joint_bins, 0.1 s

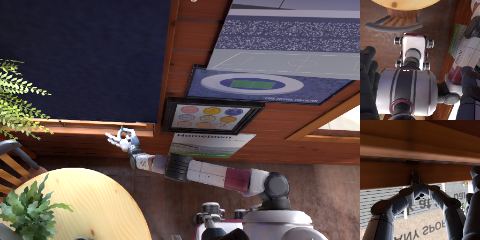R joints 97 11 -10 61 68 39 -113, 684 -573 737, 42 -77 -48, 88 48 0, 0, tips 0 -7 143, 23 82 144, 0 4 147, -23 82 144. L joints 163 -5 76 50 153 116 -27, 387 -58 1384, 0 0 -100, 0 -100 0, 126, tips 0 76 145, 23 -74 147, 0 -74 147, -23 -74 147. Torso joints 175. Camera 545 -104 2163, -10 -36 -93, -99 -1 11

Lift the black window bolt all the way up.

128 128 128 128 128 128 128 0 128 128 128 128 128 128 128 128 128 128 128 128 128 128 128 128 128 128 128 255 128 128 128 128 128 128 128 128 128 128 128 128 128
